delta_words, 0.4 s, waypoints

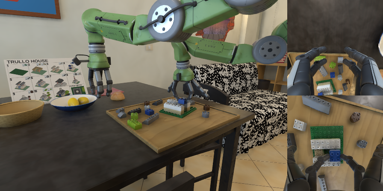R 199 217 777, 13 98 14, 76 -1 -65, 126, tips 18 -98 131, 18 104 128, -18 21 147, -18 -23 147. L -171 152 630, 0 100 0, -57 0 82, 45, tips 18 30 147, 18 -30 147, -18 -31 146, -18 30 147. Base. Camera 303, 0 26 97, 100 1 0

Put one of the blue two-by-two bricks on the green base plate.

R near 3 tipaway 5 tipright 4t500500500i500499500m500492498r500507498 L right 0 open 1t500500500i500500500m500499500r500500499 B500500500
